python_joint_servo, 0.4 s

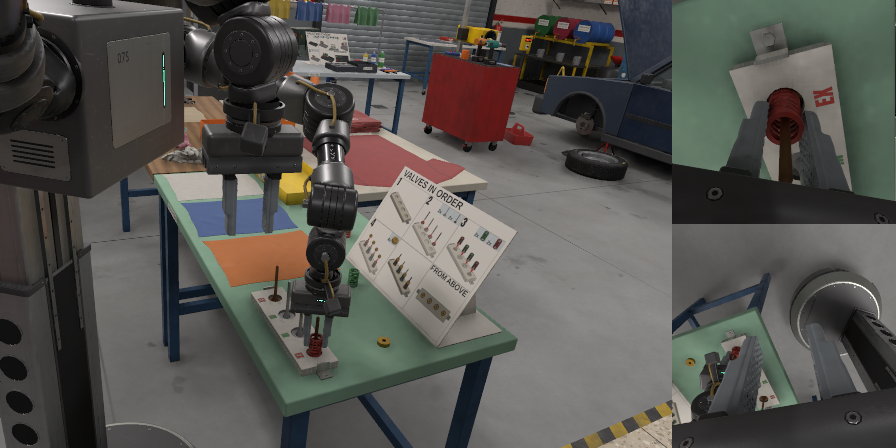R joints 140 41 -126 128 -68 28 -129, 419 -291 412, 0 0 -100, -87 -50 0, 36. L joints 80 -7 -119 73 -60 -2 92, 485 -13 49, 0 0 -100, -99 -16 0, 25. Torso joints 846. Base. Camera 593 -883 697, -10 91 -41, 98 16 11
right.servo_j([2.435, 0.708, -2.192, 2.229, -1.180, 0.490, -2.250])
right.gripper.move(0.036)
left.servo_j([1.391, -0.131, -2.084, 1.270, -1.054, -0.033, 1.601])
left.gripper.move(0.025)
torso.move(0.846)
base.move(0.000, 0.000, 0.000)

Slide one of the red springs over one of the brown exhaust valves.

right.servo_j([2.435, 0.708, -2.192, 2.227, -1.180, 0.490, -2.252])
left.servo_j([1.385, -0.133, -2.086, 1.261, -1.051, -0.034, 1.597])
left.gripper.move(0.000)
base.move(0.000, 0.000, 0.001)
